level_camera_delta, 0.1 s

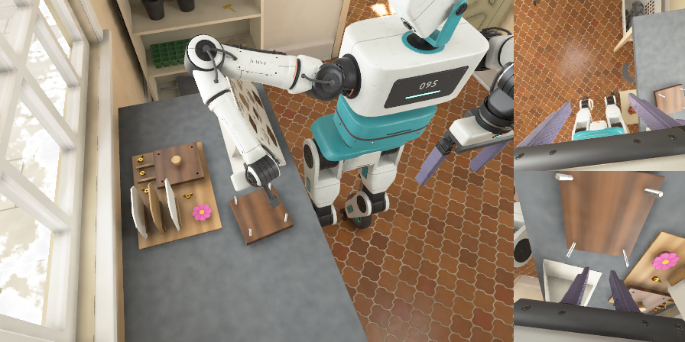R -40 865 551, -20 88 44, -92 0 -40, 45. L 429 604 407, 0 100 0, -97 0 -26, 128. Base. Camera 1769, -1 83 56, 100 1 0

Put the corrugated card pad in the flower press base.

R465464489494502497496 L500500500 B500500500
